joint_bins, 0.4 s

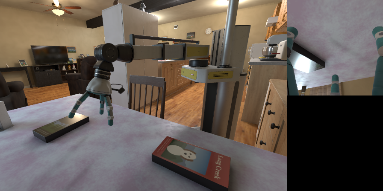R joints -37 173 173 0 -71 -47, 741 520 81, 25 20 -95, 9 97 22, 142, tips 0 -81 147, 71 41 147, -71 41 147. Torso joints 584. Camera 597 1009 302, -10 -95 -29, -99 11 -3

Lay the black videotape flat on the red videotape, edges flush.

148 157 157 128 98 165 255 128 128 128 128 128 128 128 128 128 128
